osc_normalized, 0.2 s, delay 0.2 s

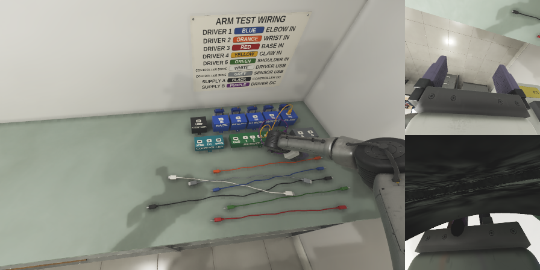R 533 -529 848, -21 -86 -47, 97 -23 0, 23. L 311 366 1218, 0 0 -100, 0 -100 0, 94. Base. Head -10 52. Camera 234 -13 1472, 61 -11 -79, -17 -98 0

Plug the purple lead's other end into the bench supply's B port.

[0.003, -0.001, -0.005, 0.000, 0.000, 0.000, 1.00, 0.000, 0.000, 0.000, 0.000, 0.000, 0.000, -1.00, 0.000, 0.000, 0.000, 0.000, 0.000]
